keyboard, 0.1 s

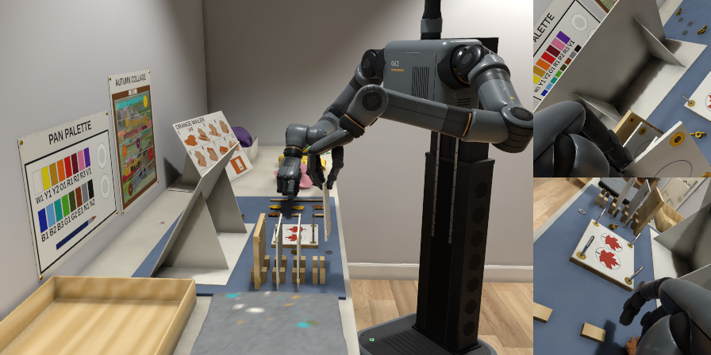R 73 496 1603, -1 100 0, -37 0 -93, 32, tips 17 13 110, 27 80 111, 6 44 74, -13 40 66. L 134 327 1176, -3 98 -17, 96 -2 -27, 0, tips 17 -39 124, 24 -53 126, 6 -53 125, -13 -51 121. Base. Camera 557, -1 26 97, 100 2 0

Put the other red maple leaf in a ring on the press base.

R> a3 r1 s22 q1
